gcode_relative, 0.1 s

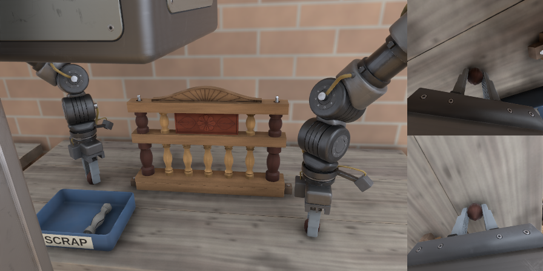R 389 -321 18, 0 0 -100, -100 0 0, 30. L 470 283 19, 0 0 -100, -51 -86 0, 31. Camera -212 -256 495, 88 26 -41, 26 -96 -4

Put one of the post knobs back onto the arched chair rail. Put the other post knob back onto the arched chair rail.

T1 G91 G1 X0.2 Y0.1 Z4.5 A0.0 B0.0 C0.0 S0.2
T2 G91 G1 X0.2 Y-0.1 Z4.3 A0.0 B0.0 C0.0 S0.3
